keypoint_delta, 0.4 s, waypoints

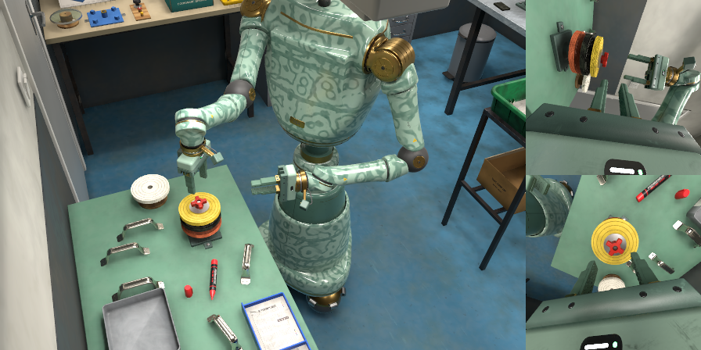R -188 1001 1021, 0 100 0, -39 -1 -92, 60. L -23 1056 1052, -98 1 -18, -1 -100 0, 21. Base. Camera 1220, 0 69 72, 100 0 0

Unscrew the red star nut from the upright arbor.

R499541500500500499499500500 L496538500501499500501499500 B500500500
